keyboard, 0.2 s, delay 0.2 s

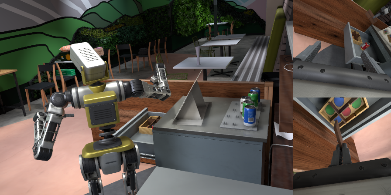R 12 601 2063, -24 91 33, -78 1 -62, 4. L -618 629 1692, 56 33 76, 83 -25 -50, 110. Base. Camera 950, -3 31 95, 100 10 0

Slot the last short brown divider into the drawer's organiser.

R> a9 f47 s10 k2 q6 l3 x4
